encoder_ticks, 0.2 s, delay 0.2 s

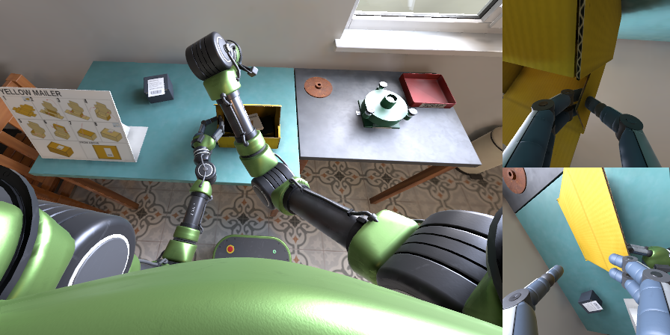R joints -40 39 100 -43 -93 -142, 615 91 1092, 33 -1 -94, -90 29 -32, 66, tips 0 -42 145, 12 41 147, -12 41 146. L joints -8 -14 104 -97 -28 9, 601 169 922, 93 -35 7, 35 94 0, 0, tips 0 5 143, 12 -7 146, -12 -8 146. Torso joints 576. Base. Camera 94 5 1560, 43 2 -90, 5 -100 0
1592,2487,3189,1555,989,430,66,0,-42,145,12,41,147,-12,41,146,1956,1891,3228,942,1734,2153,0,0,5,143,12,-7,146,-12,-8,146,576,0,0,2048

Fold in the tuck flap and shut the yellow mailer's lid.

1594,2499,3130,1598,1013,377,67,0,-43,145,12,41,147,-12,41,146,1956,1891,3227,944,1736,2152,0,0,-12,136,12,20,128,-12,21,127,576,0,0,2048
